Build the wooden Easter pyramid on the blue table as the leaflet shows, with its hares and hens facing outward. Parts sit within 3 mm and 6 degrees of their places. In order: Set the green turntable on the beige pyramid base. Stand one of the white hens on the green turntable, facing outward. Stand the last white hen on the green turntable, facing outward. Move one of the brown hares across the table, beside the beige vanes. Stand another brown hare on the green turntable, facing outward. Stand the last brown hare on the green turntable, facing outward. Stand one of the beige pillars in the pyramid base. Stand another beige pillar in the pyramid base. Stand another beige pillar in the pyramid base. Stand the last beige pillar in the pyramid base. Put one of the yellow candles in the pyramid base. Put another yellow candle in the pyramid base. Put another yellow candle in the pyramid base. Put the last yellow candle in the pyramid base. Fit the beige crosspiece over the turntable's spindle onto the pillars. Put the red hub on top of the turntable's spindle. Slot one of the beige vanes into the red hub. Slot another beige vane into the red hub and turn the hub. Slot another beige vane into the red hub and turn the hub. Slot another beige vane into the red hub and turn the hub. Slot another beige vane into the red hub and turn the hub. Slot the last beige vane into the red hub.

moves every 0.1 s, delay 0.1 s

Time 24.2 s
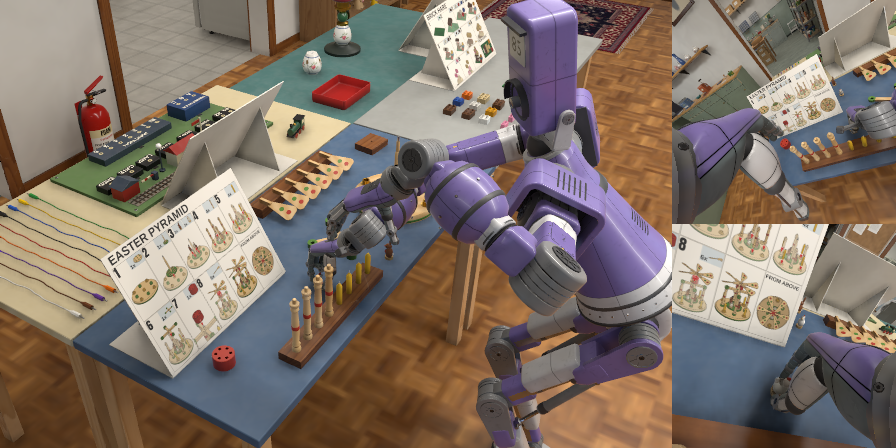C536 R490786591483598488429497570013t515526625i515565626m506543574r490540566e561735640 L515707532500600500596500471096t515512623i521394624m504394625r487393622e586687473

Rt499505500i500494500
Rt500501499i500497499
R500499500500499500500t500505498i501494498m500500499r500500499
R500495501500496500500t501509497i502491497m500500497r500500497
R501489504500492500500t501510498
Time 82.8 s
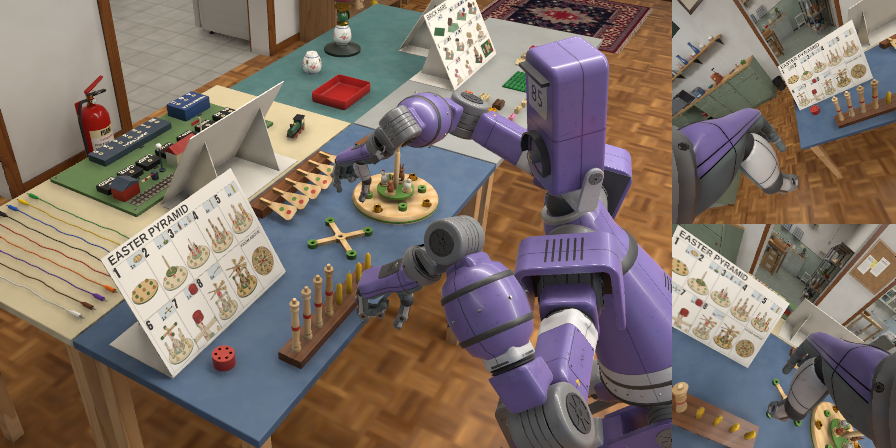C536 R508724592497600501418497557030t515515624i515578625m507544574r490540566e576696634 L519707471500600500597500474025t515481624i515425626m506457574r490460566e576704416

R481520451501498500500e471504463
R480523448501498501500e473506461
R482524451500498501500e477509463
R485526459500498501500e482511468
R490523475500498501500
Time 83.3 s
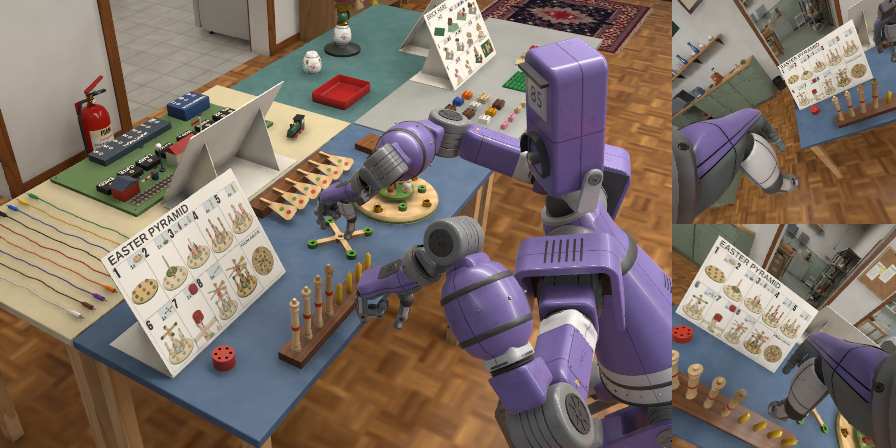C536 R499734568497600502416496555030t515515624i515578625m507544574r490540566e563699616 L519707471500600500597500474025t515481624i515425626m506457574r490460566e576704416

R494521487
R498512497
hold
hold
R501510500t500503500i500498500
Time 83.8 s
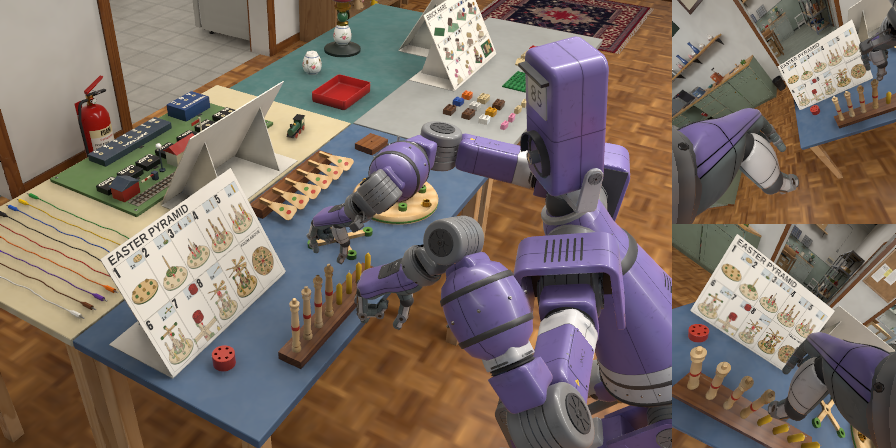C536 R496742561496600502415496553030t515515624i515578625m507544574r490540566e560703611 L519707471500600500597500474025t515481624i515425626m506457574r490460566e576704416

R501521500500499500500t500505500i500495500
R501527501t500505500
R500524502t500504500i500495500
R500519501t500504500i500496500
R500512500i500496500
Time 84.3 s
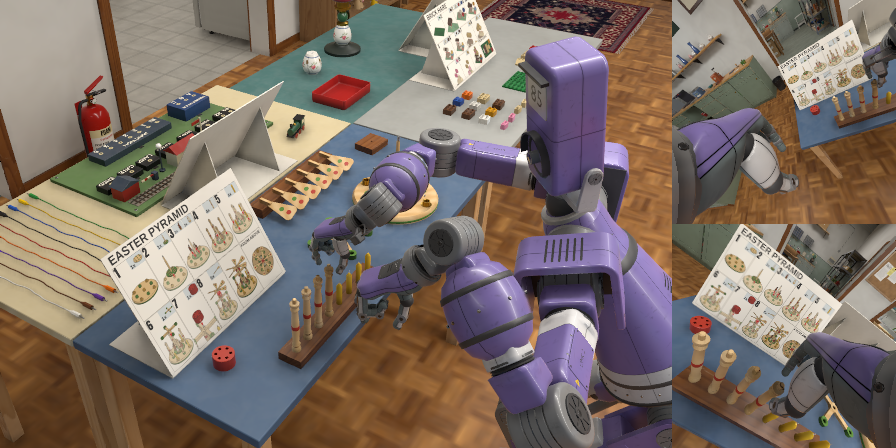C536 R497751562496600502415496552022t515521624i515572625m507544574r490540566e560708612 L519707471500600500597500474025t515481624i515425626m506457574r490460566e576704416

R500505500t500504500i500496500
Rt500504500i500495500
Ri500495500
Rt499504500i500495500
Rt499504500i500495500
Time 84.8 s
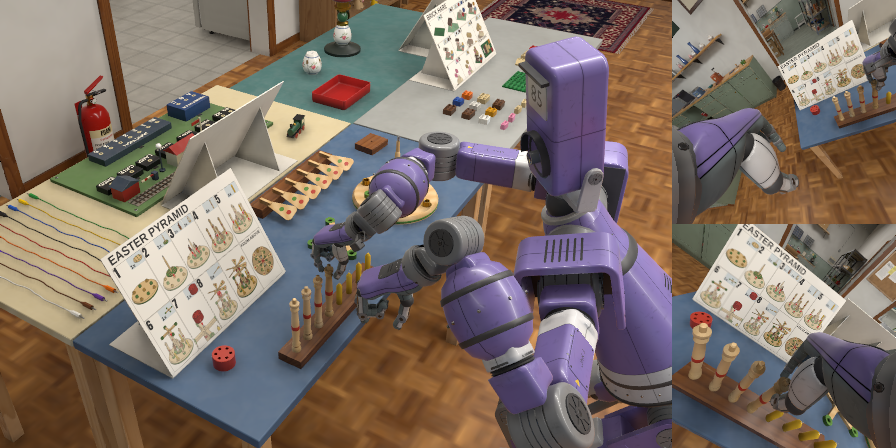C536 R497754562496600502415496552014t516526624i515565625m507544574r490540566e560710612 L519707471500600500597500474025t515481624i515425626m506457574r490460566e576704416

Rt499504500i500495500
Rt500504500i500495500
Rt500504500i500495500
Rt501503499i501496499
Rt501507498i501492497m500500497r500500497
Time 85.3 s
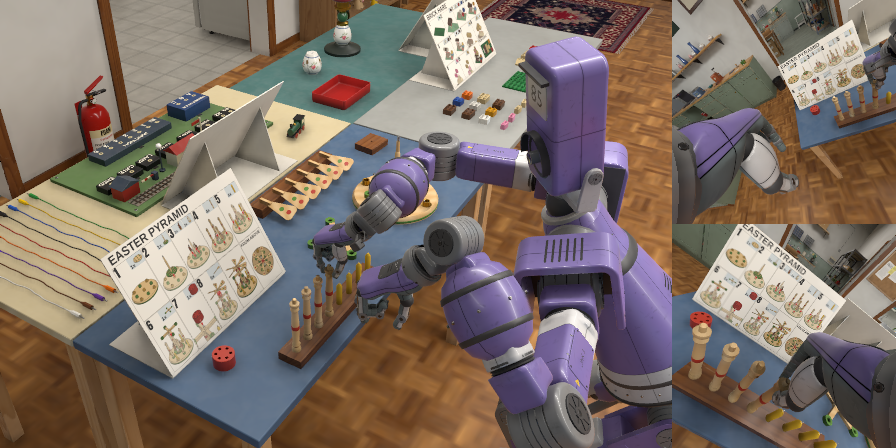C536 R497754562496600502415496552007t515530625i515560626m507544574r490540566e560710612 L519707471500600500597500474025t515481624i515425626m506457574r490460566e576704416

Rt501508497
Rt500510497i501491497m500500497r500500497
Rm500500497r500500497
Rt500509498m500500497
Rt501509498m500500497r500500497
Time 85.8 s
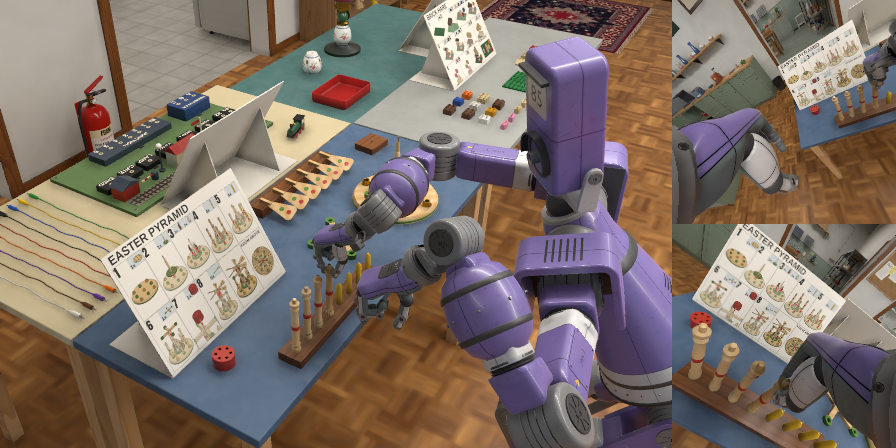C536 R497754562496600502415496552005t515531624i516558625m507544570r490540562e560710612 L519707471500600500597500474025t515481624i515425626m506457574r490460566e576704416

R500499500
R500491500m500500497r500501497e500491500
R499482501
R497482505m500500497r500501498
R494488513
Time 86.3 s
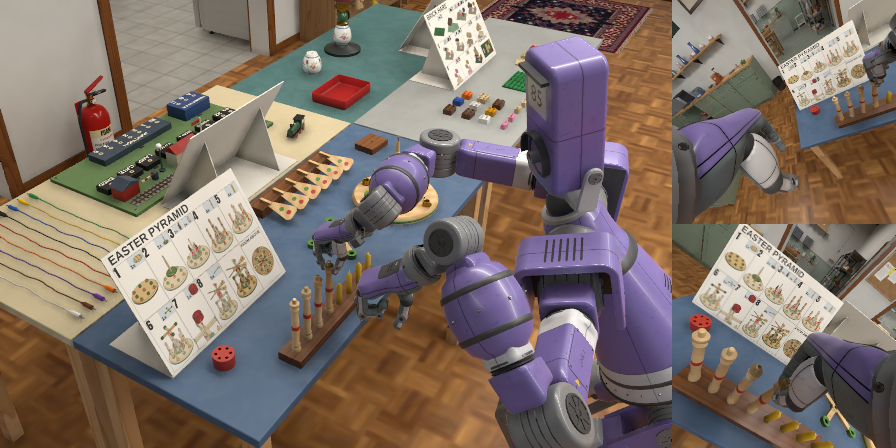C536 R496751562496600502415495552005t515531624i516559625m507544566r490541557e560707612 L519707471500600500597500474025t515481624i515425626m506457574r490460566e576704416

R487489530500501500500m500501498r500501499
R482487547
R482487560
R487489563500501500500e518495530
R491490567e522494532
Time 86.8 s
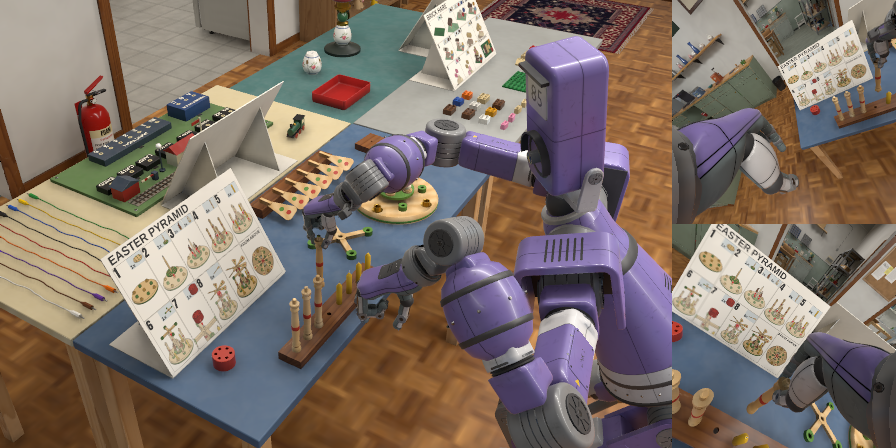C536 R490744579496600502415496553006t515531624i516559625m507545563r490542556e564705620 L519707471500600500597500474025t515481624i515425626m506457574r490460566e576704416

R495490566e524496531
R499490568e525498530
R503493566e526500528
R506493568500501500500e526500526
R509494567e527501524
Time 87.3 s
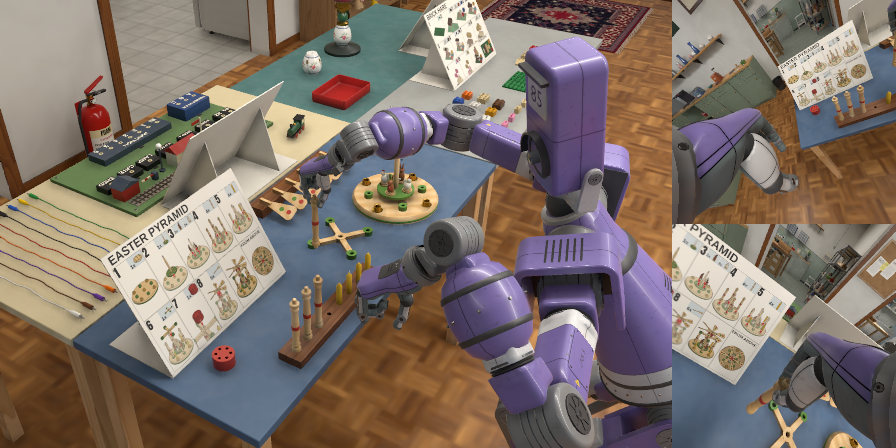C536 R488739613497600502416496554006t515531624i516559625m507545563r490542556e576703636 L519707471500600500597500474025t515481624i515425626m506457574r490460566e576704416

R512493565e528500522
R515493567e529499521
R519495565e528499519
R522496565500501500500
R525495561
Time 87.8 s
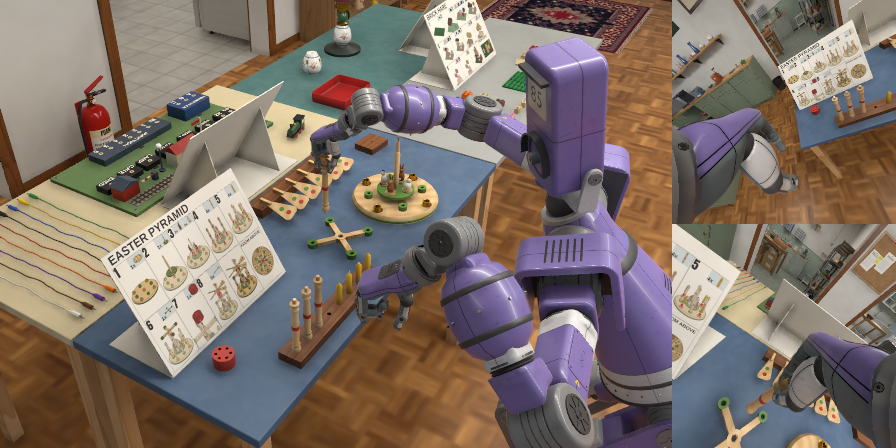C536 R495737648497600502416496555006t515531624i516559625m507545563r490542556e590703647 L519707471500600500597500474025t515481624i515425626m506457574r490460566e576704416

R528497562
R531498560
R534498559
R538500557e529499511
R540501553
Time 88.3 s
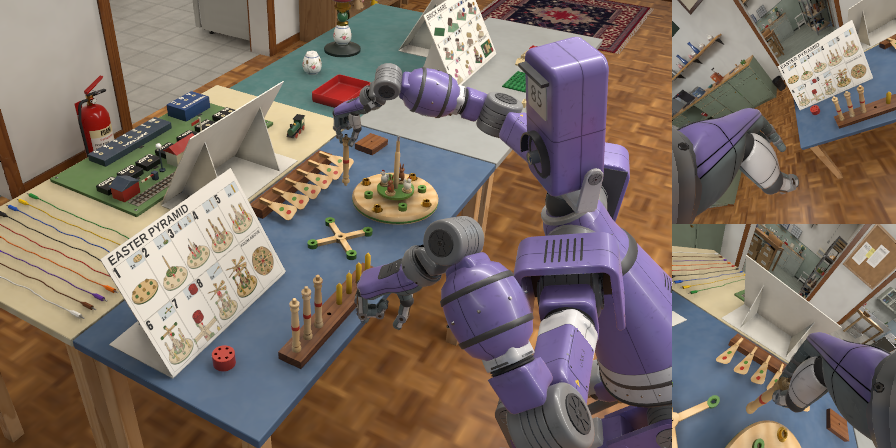C536 R509735679497600502417496555006t515531624i516559625m507545563r490542556e604705654 L519707471500600500597500474025t515481624i515425626m506457574r490460566e576704416

R545503552501501500500
R546506546
R546513539500501500500
R541518530
R528521518
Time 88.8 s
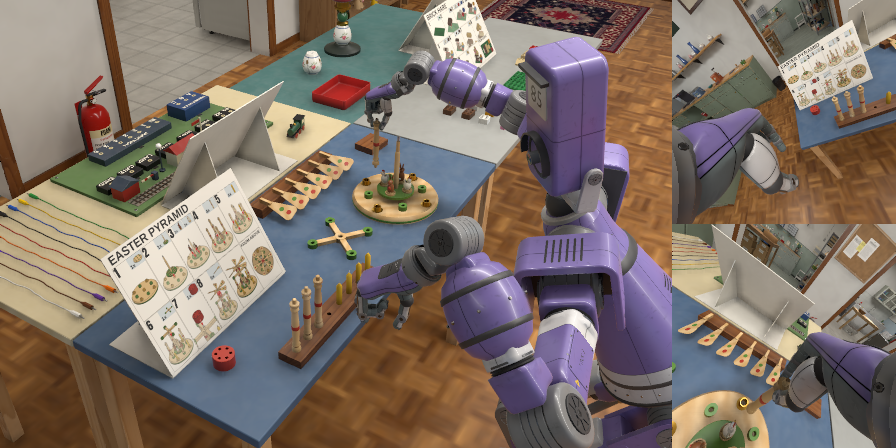C536 R532737704497600502417496556006t515531624i516559625m507545563r490542556e619706658 L519707471500600500597500474025t515481624i515425626m506457574r490460566e576704416

R514519507
R503512500
R500505500
hold
hold
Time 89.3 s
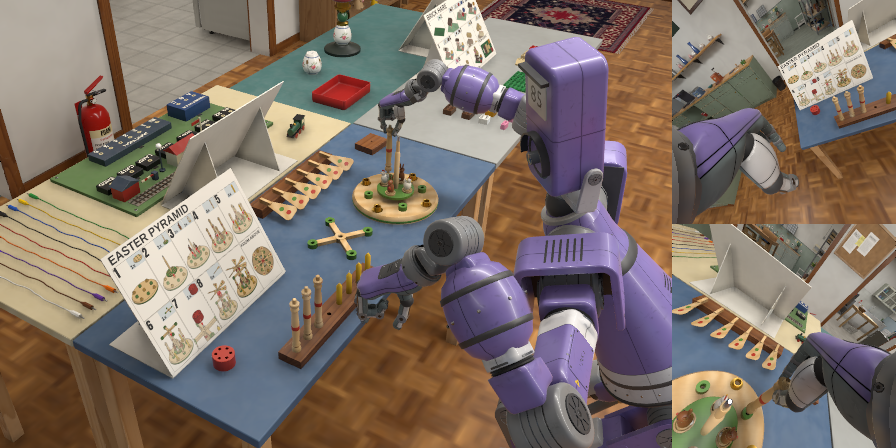C536 R539745708497600502417496556006t515531624i516559625m507545563r490542556e626709659 L519707471500600500597500474025t515481624i515425626m506457574r490460566e576704416

R500500500
R501502500
R503504500500500501500
R503505500
R502505501
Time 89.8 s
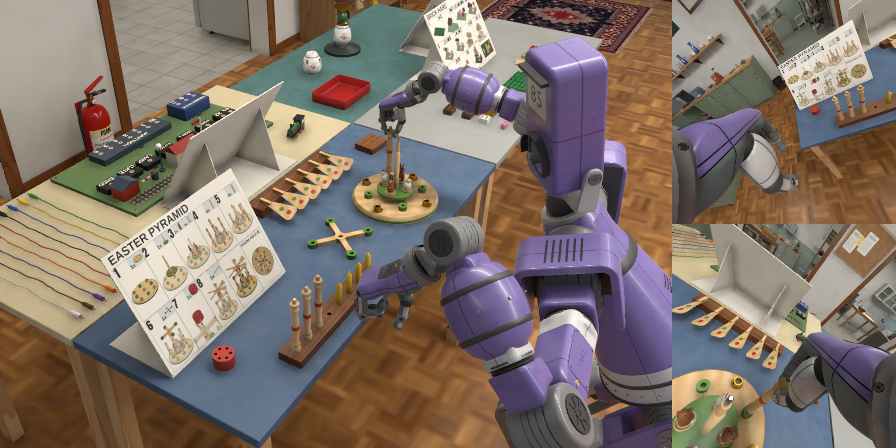C536 R540746708496600502417495556006t515531624i516559625m507545563r490542556e627709659 L519707471500600500597500474025t515481624i515425626m506457574r490460566e576704416

R500506501
R500507500
R500506500
R501506500
R500506500
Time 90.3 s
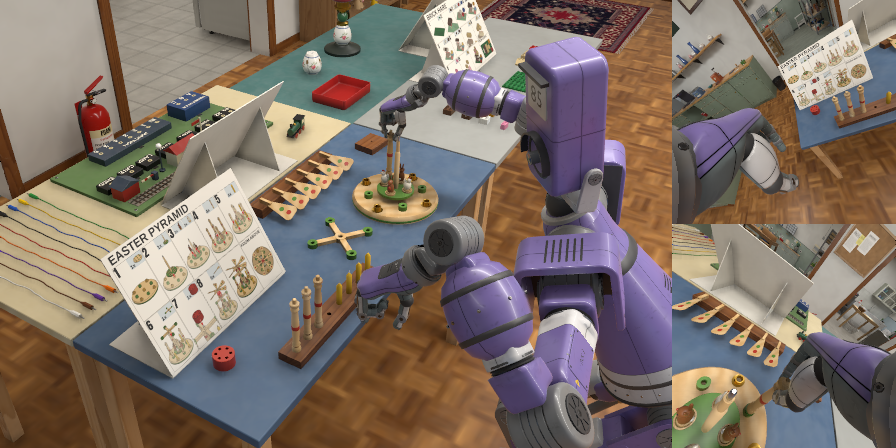C536 R540749708496600502417495556006t515531624i516559625m507545563r490542556e628710659 L519707471500600500597500474025t515481624i515425626m506457574r490460566e576704416

R500505500
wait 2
R500501500t500506499i501493498
Rt500502500i500498500
Rt500499500i500501500
Ri500501500
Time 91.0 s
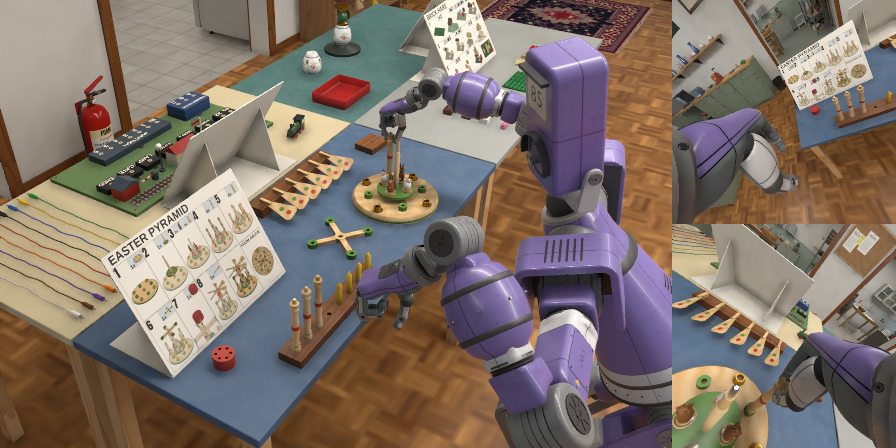C536 R540751708496600502417495556007t515531624i516559626m507545563r490542556e628710659 L519707471500600500597500474025t515481624i515425626m506457574r490460566e576704416

R500501500t500498500i500502500
R500499500t500498500i499502500
R501489500t500495500i499507500m500500502r500499502
R500477499t500489500i499512500m500501504r500499505
R497470494500495500500t500487500i500515500m500499506r500499505e497489500
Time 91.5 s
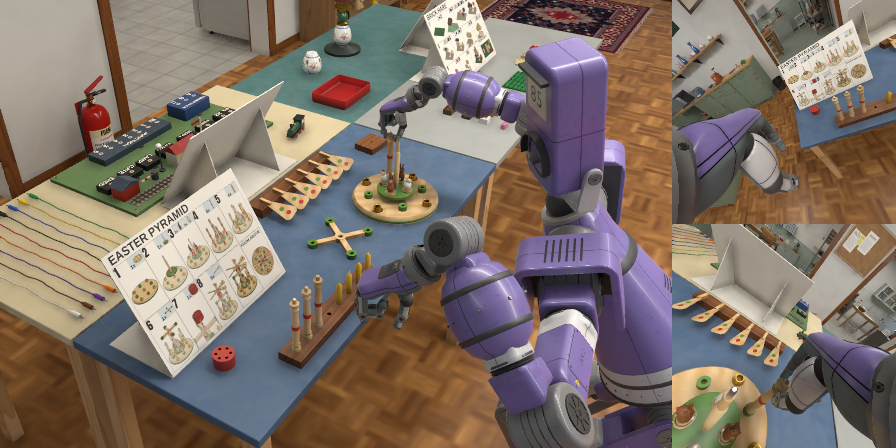C536 R540748708496600502417495556014t515526624i515565626m507545564r490542557e628710659 L519707471500600500597500474025t515481624i515425626m506457574r490460566e576704416

R492467486500490500500t500492500m499499503r500499506
R484465471500487500500m499498506r500499505
R476468456500486500500
R470472445500487500500m500500504
R470478441500489499500r500500501
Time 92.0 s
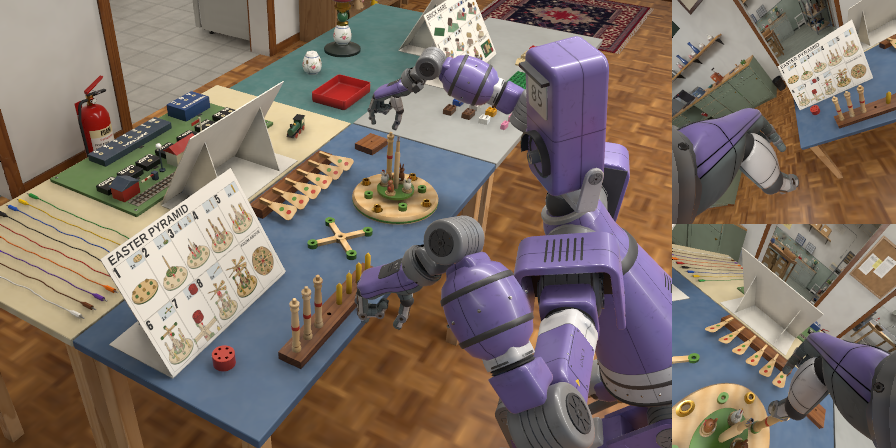C536 R533732695495600502408495540030t515516624i515578626m506543573r490540565e625706659 L519707471500600500597500474025t515481624i515425626m506457574r490460566e576704416

R470484438500491499500m500500501
R472488438499492500500e481494497
R472491435499492500500e480492497
R474494437499493500500
R473497434500493500500
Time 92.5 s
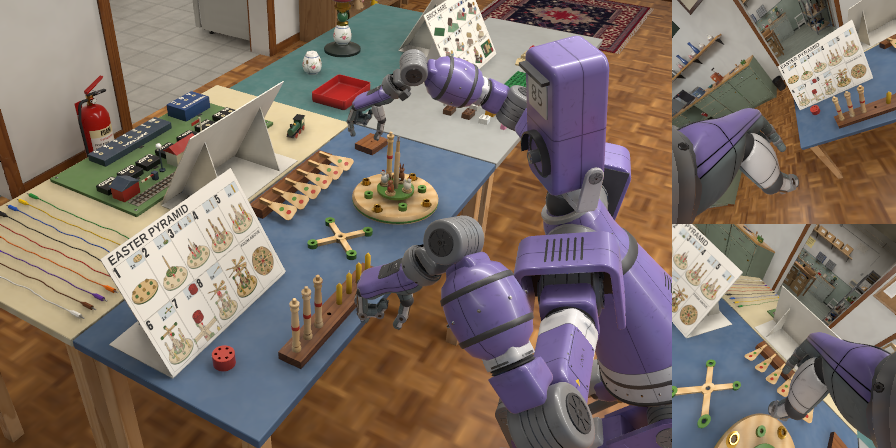C536 R518725663496600501403495525030t515516624i515578626m506543574r490540566e616703657 L519707471500600500597500474025t515481624i515425626m506457574r490460566e576704416

R474497434500493500500
R475499433500493500500
R477501435499494500500e468495487
R477503434499494500500e466494484
R477503434500494500500e465494481
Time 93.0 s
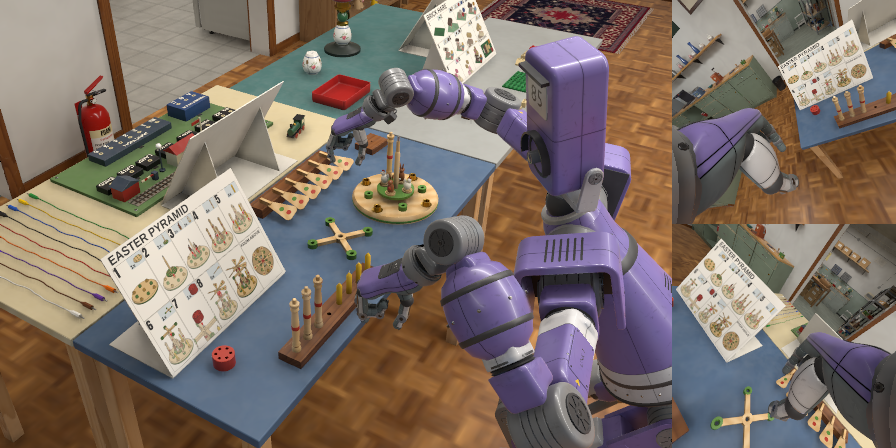C536 R505724629496600500401496514030t515516624i515578626m506543574r490540566e600701652 L519707471500600500597500474025t515481624i515425626m506457574r490460566e576704416

R478505434500495500500e464497478
R479506434500495500500e464498475
R480507433500494500500e463498471
R480508434500494500500e463498467
R481509434499494500500e466498465
